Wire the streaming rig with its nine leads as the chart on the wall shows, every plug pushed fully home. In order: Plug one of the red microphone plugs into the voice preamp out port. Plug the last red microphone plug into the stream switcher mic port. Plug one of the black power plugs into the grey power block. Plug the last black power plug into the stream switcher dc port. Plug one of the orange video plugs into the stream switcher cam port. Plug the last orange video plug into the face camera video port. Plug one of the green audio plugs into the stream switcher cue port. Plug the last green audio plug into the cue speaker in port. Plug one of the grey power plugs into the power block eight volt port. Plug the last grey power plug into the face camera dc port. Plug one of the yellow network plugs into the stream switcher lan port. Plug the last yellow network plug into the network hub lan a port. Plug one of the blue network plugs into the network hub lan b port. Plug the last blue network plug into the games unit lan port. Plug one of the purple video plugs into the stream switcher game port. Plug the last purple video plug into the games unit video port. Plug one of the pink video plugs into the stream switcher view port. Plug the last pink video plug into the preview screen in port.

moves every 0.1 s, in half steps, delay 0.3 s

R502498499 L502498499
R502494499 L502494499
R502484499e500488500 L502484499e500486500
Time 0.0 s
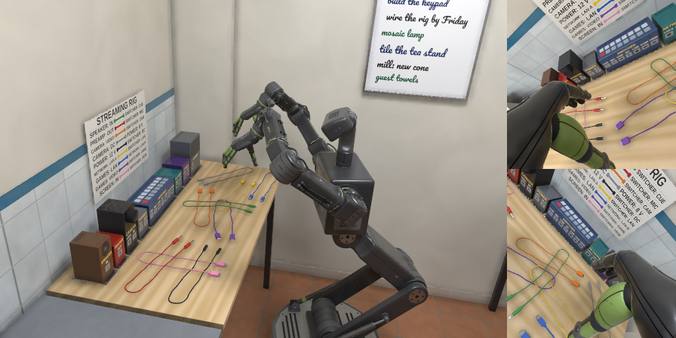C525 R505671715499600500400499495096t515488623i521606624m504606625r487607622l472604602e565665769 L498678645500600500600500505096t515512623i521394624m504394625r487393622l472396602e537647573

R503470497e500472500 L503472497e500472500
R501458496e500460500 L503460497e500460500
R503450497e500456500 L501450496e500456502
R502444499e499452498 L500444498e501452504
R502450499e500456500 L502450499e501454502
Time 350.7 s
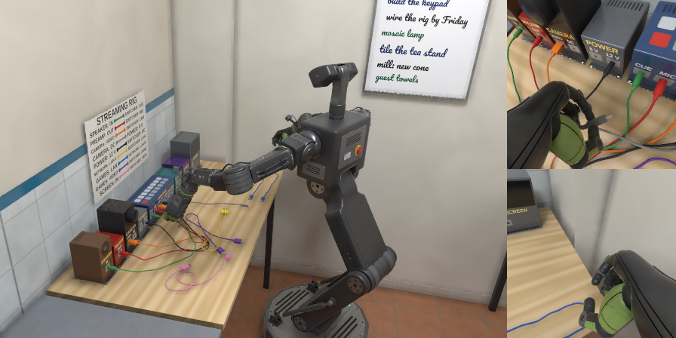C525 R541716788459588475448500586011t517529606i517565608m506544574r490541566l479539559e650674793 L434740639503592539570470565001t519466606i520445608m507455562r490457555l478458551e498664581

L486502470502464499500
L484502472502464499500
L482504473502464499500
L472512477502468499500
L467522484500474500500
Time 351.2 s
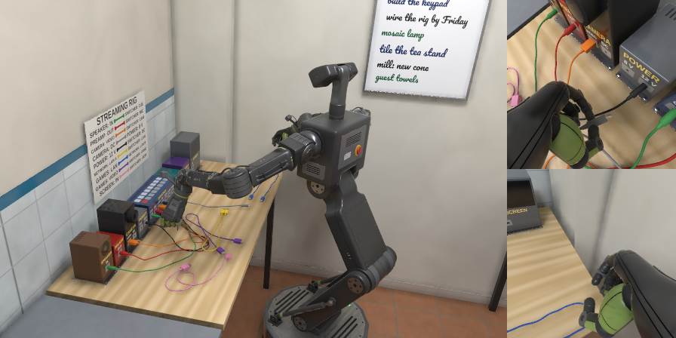C525 R541716788459588475448500586011t517529606i517565608m506544574r490541566l479539559e650674793 L429741631491591540543467584001t519466606i520445608m507455562r490457555l478458551e497668582

L468526497500486500500
L474522504t501492495
L487512503t501492496i500508496
hold
hold
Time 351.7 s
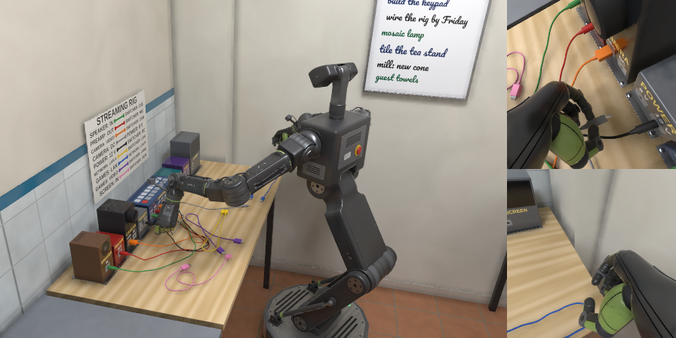C525 R541716788459588475448500586011t517529606i517565608m506544574r490541566l479539559e650674793 L421746626483591538520465592001t519466606i520445608m507455562r490457555l478458551e495678587

Lt500493496
hold
hold
hold
hold
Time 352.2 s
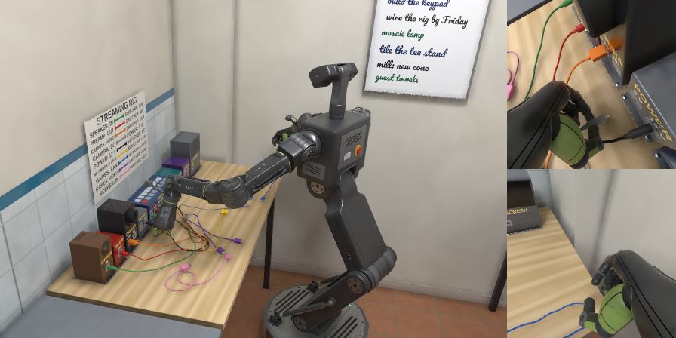C525 R542716788459588475448500586011t517529606i517565608m506544574r490541566l479539559e650674793 L419748626483591538520466592001t519466606i519445608m507455562r490457555l478458551e495681589

hold
hold
hold
hold
hold
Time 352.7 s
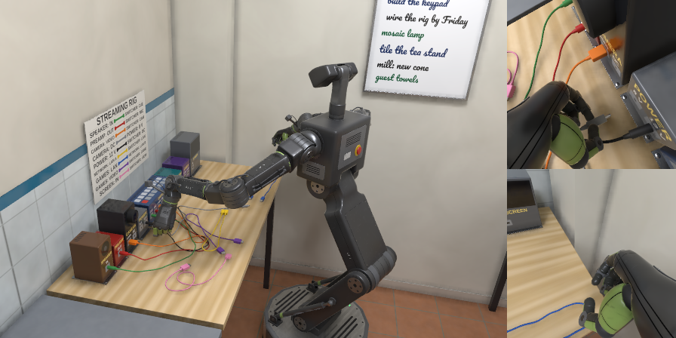C525 R541716788459588475448500586011t517529606i517565608m506544574r490541566l479539559e650674793 L419748626483591538520466592001t519466606i519445608m507455562r490457555l478458551e495681589

hold
hold
hold
L492498500501500502500
L481498502501500506500
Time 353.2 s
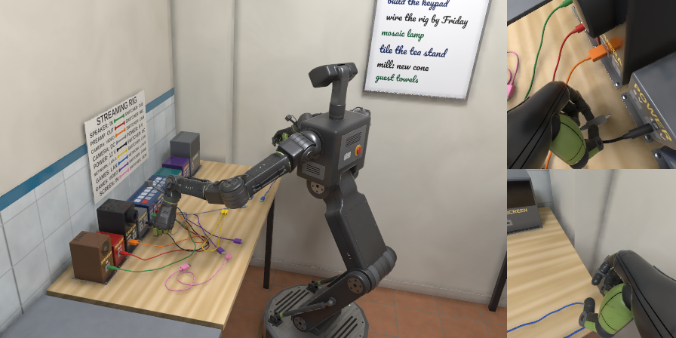C525 R541716788459588475448500586011t517529606i517565608m506544574r490541566l479539559e650674793 L419748626483591538520466592001t519466606i519445608m507455562r490457555l478458551e495681589

L475498502502500509500
L472498504502500511500
L475498502502500509500
L481498502500500508500
L485498503501500504500
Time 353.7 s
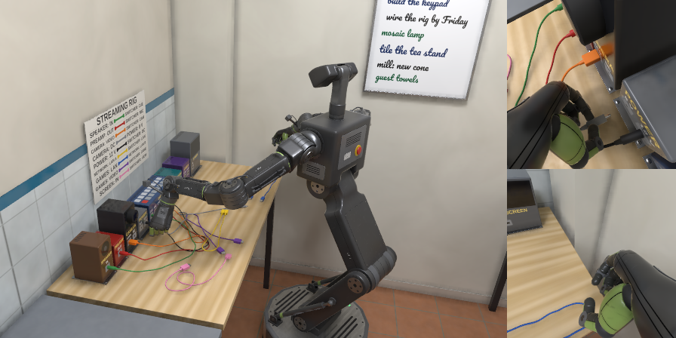C525 R541716788459588475448500586011t517529606i517565608m506544574r490541566l479539559e650674793 L414748627479590539521465591001t519466606i519445608m507455562r490457555l478458551e494682591

L487498503
L487498503
L489496504
L496494501
L498492500500500502500t499493496i502510494
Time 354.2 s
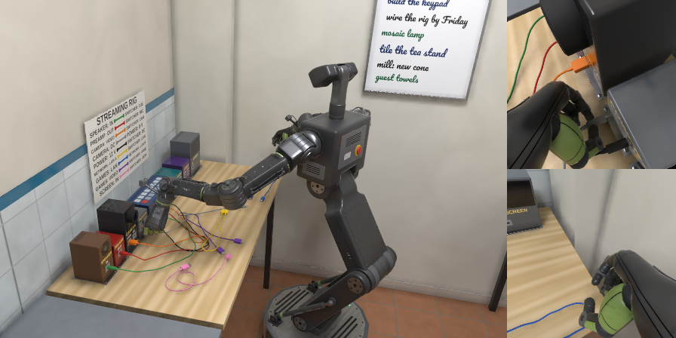C525 R541716788459588475448500586011t517529606i517565608m506544574r490541566l479539559e650674793 L409748627475588540523466591001t519466606i519445608m507455562r490457555l478458551e493685594

L500498500t500491495i503511492r499499500
L498502500t500489494i503513491
L498500501t500487493i503514490
L495496503t501485492i503516490
Lt502484491i504517488
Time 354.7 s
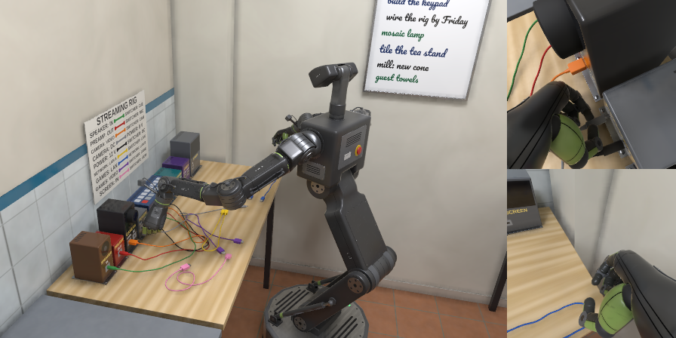C525 R542716788459588475448500586011t517529606i517565608m506544574r490541566l479539559e650674793 L407748628475588539523466591000t518465606i519445608m507455562r490457555l478458551e492686596

hold
hold
L493494503500498500500t503481489i505519486
L490496506500496500500t503481488i505520485
L486496507500494502500
